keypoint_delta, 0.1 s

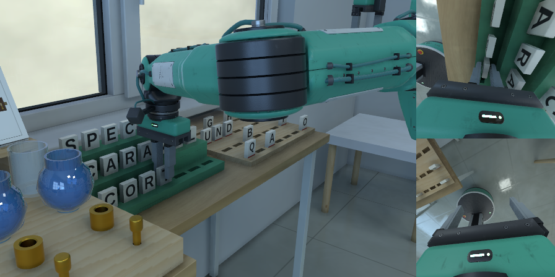R 499 104 1350, 0 100 0, 78 0 63, 110. L -87 349 813, 0 100 0, -79 0 62, 21. Base. Camera 369, 1 32 95, 100 -2 0

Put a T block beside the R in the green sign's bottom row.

R500500500500499500500500500 L499500500498500503505500497 B500500500
